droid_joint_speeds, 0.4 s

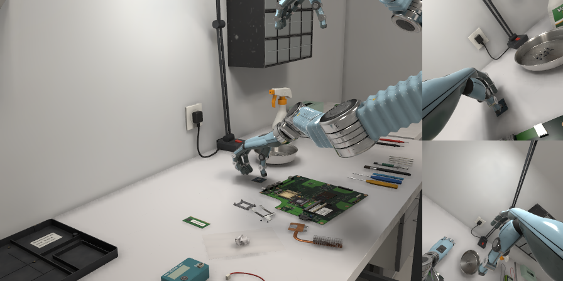R joints 93 45 -38 99 54 -104 57, 596 -58 459, 0 0 -100, 100 0 0, 108, tips 16 23 126, 25 155 127, 7 155 127, -11 156 122, -28 156 103. L joints 60 25 -59 69 17 -56 64, 693 26 32, 0 0 -100, -100 3 0, 37, tips 16 -62 127, 25 -116 127, 7 -116 127, -11 -116 122, -28 -119 106. Torso joints 373. Camera 37 1075 491, 59 -75 -28, -79 -61 -4

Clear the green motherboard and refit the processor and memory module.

[0.00, 0.00, 0.00, 0.00, 0.00, 0.00, 0.00, 0.00, 0.000, 0.000, 0.000, 0.000, 0.000, 0.000, 0.000, 0.000, 0.000, 0.000, 0.000, 0.000, 0.000, 0.000, 0.000, -0.07, 0.04, 0.01, 0.19, -0.08, -0.14, 0.09, 0.65, 0.000, 0.000, 0.000, 0.000, 0.000, 0.000, 0.000, 0.000, 0.000, 0.000, 0.000, 0.000, 0.000, 0.000, 0.000, 0.000]
